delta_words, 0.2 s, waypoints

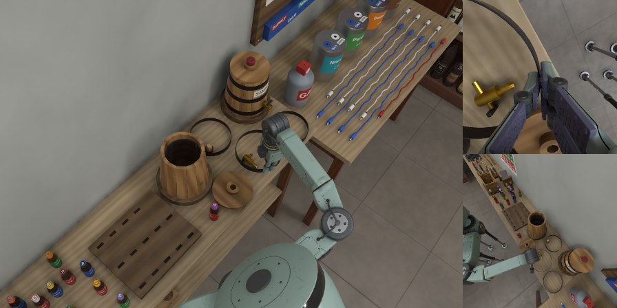R 217 1458 794, 3 100 -8, 34 -9 -94, 1. Base. Camera 1496, 5 86 50, 100 -6 0

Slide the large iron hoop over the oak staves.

R left 3 up 18 tipaway 0 close 1 B500500500
